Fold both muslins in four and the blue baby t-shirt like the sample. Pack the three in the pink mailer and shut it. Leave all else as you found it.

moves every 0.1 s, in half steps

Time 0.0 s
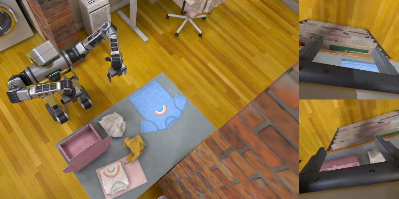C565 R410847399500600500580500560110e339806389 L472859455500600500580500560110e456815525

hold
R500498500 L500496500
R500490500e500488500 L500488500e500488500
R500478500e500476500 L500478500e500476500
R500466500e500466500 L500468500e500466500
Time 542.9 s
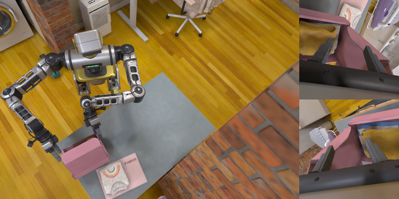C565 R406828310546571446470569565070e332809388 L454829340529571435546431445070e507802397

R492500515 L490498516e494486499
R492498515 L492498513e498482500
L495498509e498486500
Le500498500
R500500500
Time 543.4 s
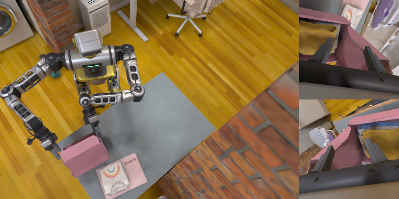C565 R405828312546571446470569565070e330809390 L453828342529571435546431444070e506800397

hold
hold
hold
R492500513 L492500511e498488500
R485498524 L483500525e494472501
R482498529 L478500530e490466501
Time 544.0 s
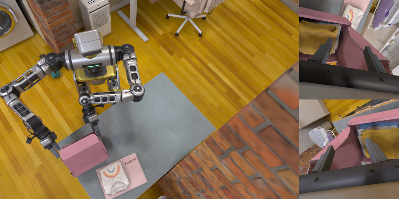C565 R403828315546571446470569565070e328808392 L451828345528571435546431445070e506797397

R484500527 L482500527e488468502
R485502524 L485500522e488472502
R487500522 L487500522e490478501
R489502520 L487502520e488488500
R490502518 L488502516e492486501
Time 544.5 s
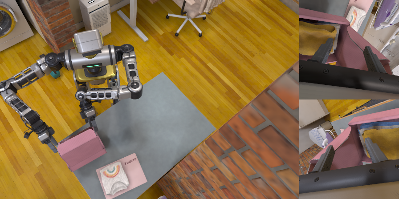C565 R399829321546571446470570565070e322808398 L447829351529571435546430445070e503791397

R492502515 L490502514e490482501
R492502511 L492502511e490484501
R493504509 L491504509e490486501
R495508509 L493508507e490488501
R497510507 L495508505
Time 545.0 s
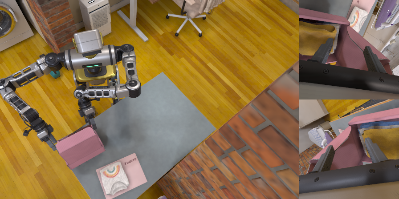C565 R397830324546571446470569565070e320808401 L445830354529571435546431445070e501787398

R498512502 L498510502
R501512496 L503512495
R507512491 L506512489
R512512484 L512512482
R515512480 L513514480
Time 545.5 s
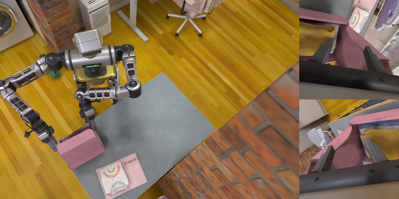C565 R398833322546571446470569565070e321809400 L446833352528571435546431445070e502788398

R515512480 L513514480
R513512482 L512512482
R512514484 L512512482
R510514484 L510512482
R510512484 L508512485
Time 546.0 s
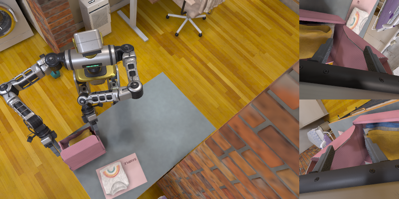C565 R402837317546571446470569565070e325811395 L449837347529571435546431444070e504791398

R508512487 L508512487
R508512489 L508512489
R508512489 L506512489
R507510491 L506512489
R505510493 L505510491
